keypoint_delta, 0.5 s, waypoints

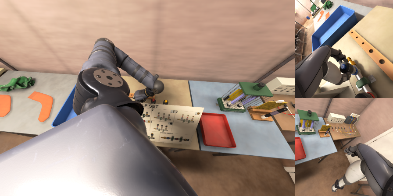R 550 197 -130, 0 100 0, 83 0 55, 96, tips 15 -12 123, 21 106 124, 4 106 125, -13 107 122, -28 104 102. L -45 612 366, 0 100 0, 98 0 -20, 28, tips 15 -25 124, 24 -68 125, 6 -68 125, -10 -43 56, -22 -42 51. Base. Head 57 58. Camera 735, 0 85 53, 100 0 0

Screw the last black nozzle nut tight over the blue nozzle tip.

R501500500t500500500 L500499500509501514491501485t500504500i500495500m500495500r500501500l500500500 B500500500
